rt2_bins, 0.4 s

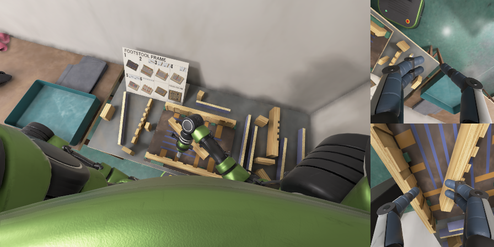R 274 4 922, 1 0 -100, 86 -51 1, 50, tips 0 -35 146, 12 33 147, -12 33 146. L 189 502 1113, 0 0 -100, -32 95 0, 33, tips 0 25 145, 12 -24 147, -12 -24 147. Base. Head 0 69. Camera 87 1 1778, 36 0 -93, 0 -100 0

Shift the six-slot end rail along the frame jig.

0 182 125 114 129 131 89 151 128 128 128 128 128 128 128 128 128 128 128 128 128 128 128 189 128 128 128 128 128 128 128 128 128 128 128 128 128 128
